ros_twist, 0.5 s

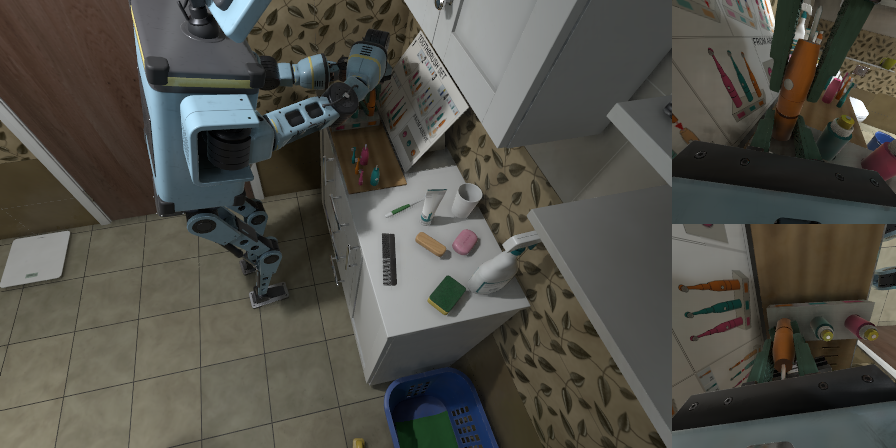R 580 58 116, 2 -1 -100, -100 3 -2, 27. L 581 60 61, 7 -98 -21, -100 -7 -1, 27. Base. Camera 11 -904 974, 23 50 -84, 92 -39 1

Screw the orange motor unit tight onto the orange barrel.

right_twist: {linear: {x: -0.001, y: -0.001, z: 0.000}, angular: {x: 0.00, y: 0.00, z: 0.03}}
right_gripper: {position: 0.042}
left_twist: {linear: {x: 0.000, y: 0.000, z: 0.000}, angular: {x: 0.00, y: 0.00, z: 0.00}}
left_gripper: {position: 0.000}
cmd_vel: {linear: {x: 0.000, y: 0.000}, angular: {z: 0.000}}
